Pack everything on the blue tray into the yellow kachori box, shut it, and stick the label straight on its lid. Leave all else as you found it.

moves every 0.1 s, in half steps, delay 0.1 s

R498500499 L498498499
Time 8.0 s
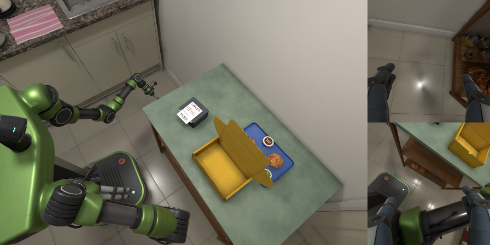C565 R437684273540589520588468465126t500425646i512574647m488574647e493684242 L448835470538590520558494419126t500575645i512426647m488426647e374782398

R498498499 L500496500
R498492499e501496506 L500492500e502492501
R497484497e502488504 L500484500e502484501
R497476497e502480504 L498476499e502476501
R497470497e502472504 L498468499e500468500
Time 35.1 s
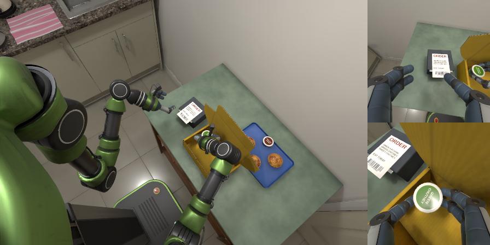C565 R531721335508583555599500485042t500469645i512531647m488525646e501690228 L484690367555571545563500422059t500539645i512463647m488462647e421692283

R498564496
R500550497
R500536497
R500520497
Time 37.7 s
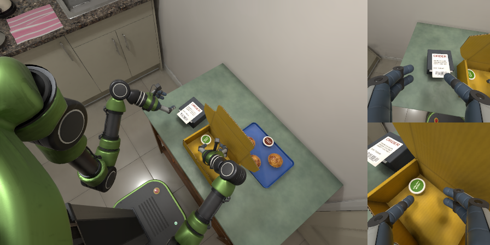C565 R538716318517575564598493482057t500462646i512537647m488536646e494693214 L484690367555571544563500422059t500539645i512463647m488462647e421692283

R557478361525506479500
R562486365525506479500
R572490368525506479500
R588494381522506482500
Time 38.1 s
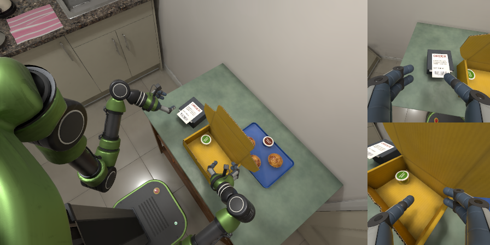C565 R548711296527563573596484477057t500462646i512537647m488536646e482693202 L484690366555571545563500422059t500539645i512463647m488462647e421692283

R605500397521504486500
R622508428515502494500
R635514463510500500500 L500500500
R642518499504500508500
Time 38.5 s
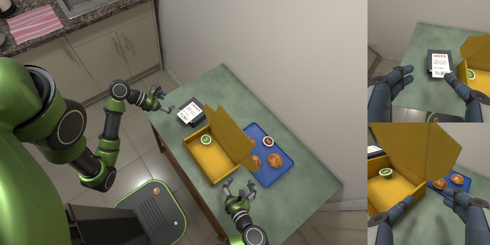C565 R565710278533551580594480473057t500462646i512537647m488536646e482693205 L484690366555571545563500422059t500539645i512463647m488462647e421692283

R641522532497498513500
R634522557493498518500
R624522576489500520500
R608518592487506520500
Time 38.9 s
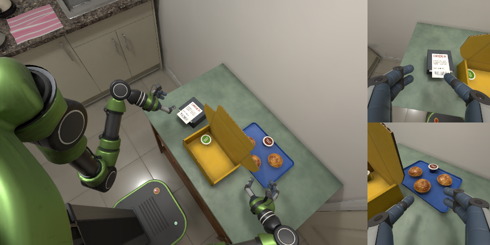C565 R588714281529552580596486475057t500462646i512537647m488536646e506691211 L484690367555571545563500422059t500539645i512463647m488462647e421692283

R590516611484512520500
R567512628482520519500
R541508641479526517500
R523504647480530515500
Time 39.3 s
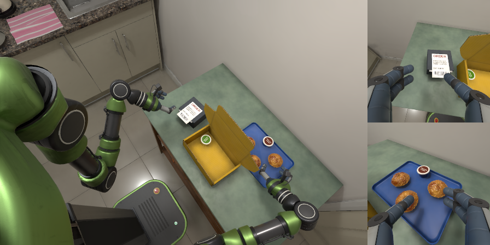C565 R605718299526562574595496471057t500462646i512537647m488536646e527684221 L484690366555571545563500422059t500539645i512463647m488462647e421692283

R513502649479530514500
R509500638482530513500
R508500622484526510500
R504500588489520507500
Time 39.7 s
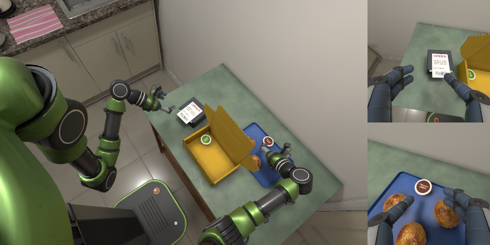C565 R609719323531572562590500456057t500462646i512537647m488536646e534676235 L484690367555571545563500422059t500539645i512463647m488462647e421692282

R501498550
R499498520497506500500
hold
hold
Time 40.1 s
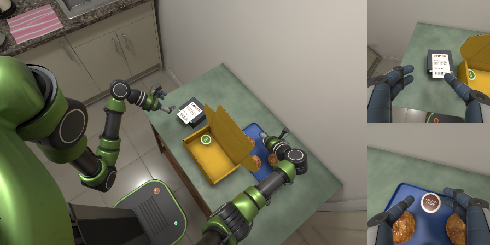C565 R610719334534576555585500448057t500462646i512537647m488536646e537671243 L484691367555571545563500422059t500539645i512463647m488462647e421692282

R498498499500500500500
R498502499t500498500i500502500m500503500
R498524493
R499548489i500502500
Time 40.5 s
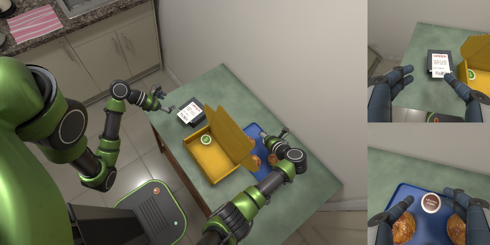C565 R610720334534577555585500448059t500462646i512537647m488537646e537671243 L484691367555571545563500422059t500539645i512463647m488462647e421692282

R499564489
R499564492
R499554494
R498540496
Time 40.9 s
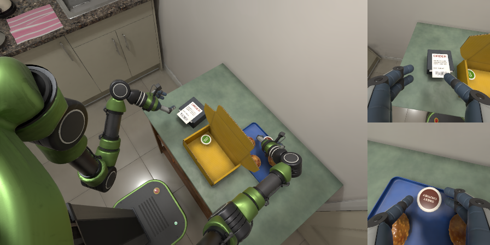C565 R610730333534577555585500448061t500461646i512538647m488539646e538670243 L484690367555571545563500422059t500539645i512463647m488462647e421692282

R497524497
hold
hold
hold
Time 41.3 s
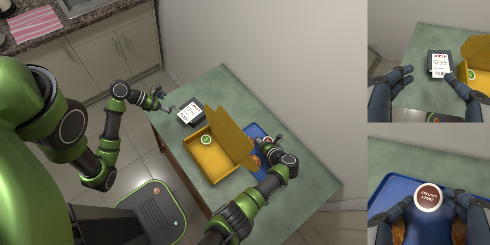C565 R610734333534577555585500448061t500461646i512538647m488539646e539669244 L484690367555571545563500422059t500539645i512463647m488462647e421692282

hold
Rt500505500i500495500m500495500
hold
Rt500505500i500495500m500495500
R498498499t500505500i500495500m500495500
Rt500505500i500495500m500495500
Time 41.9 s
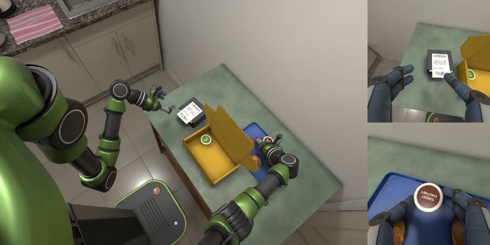C565 R610734333534577555585500448052t500465646i512534647m488534646e539669244 L484691367555571545563500422059t500539645i512463647m488462647e421692282

Rt500505500i500495500m500495500
Rt500501500i500500499m500495500
Rm500495500
Rm500495500
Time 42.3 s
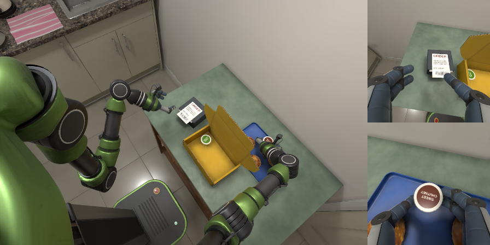C565 R610734333534577555585500448046t500468646i512533647m488529647e539669244 L484690367555571545563500422059t500539645i512463647m488462647e421692282

Rt500501499m500499500
Rt500505499i500497500m500499500
Rt500509498i500495500m500496499
Rt500511498i500493500m500494499
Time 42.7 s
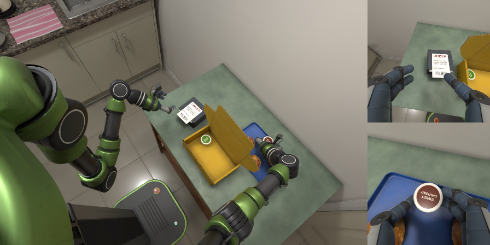C565 R610734333534577555585500448045t500468645i512533646m488528647e539669244 L484690367555571545563500422059t500539645i512463647m488462647e421692282

Rt500509498i500493499m500493498
R498486496i500492499m500492498
R498466490
R496442473502502501500
